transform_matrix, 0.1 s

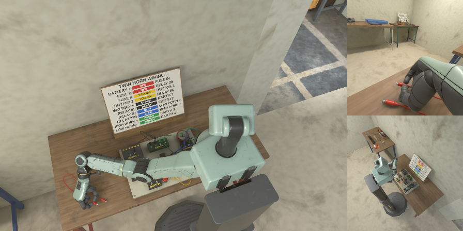R 271 530 31, -38 -27 -88, -58 81 0, 0, tips 23 42 129, 25 65 131, 8 53 79, -14 50 70. Base. Camera -294 327 1574, 51 -22 -83, -35 -93 3
matrix: -0.718 -0.584 -0.378 0.271 -0.516 0.811 -0.274 0.530 0.467 -0.002 -0.884 0.031; gripper: 0.000; thumb: 0.023 0.042 0.129; index: 0.025 0.065 0.131; middle: 0.008 0.053 0.079; ring: -0.014 0.050 0.070
base: 0.000 0.000 0.000

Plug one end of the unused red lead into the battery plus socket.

matrix: -0.717 -0.585 -0.380 0.270 -0.515 0.811 -0.277 0.530 0.470 -0.002 -0.882 0.036; thumb: 0.023 0.045 0.127; index: 0.025 0.062 0.129; ring: -0.014 0.050 0.071
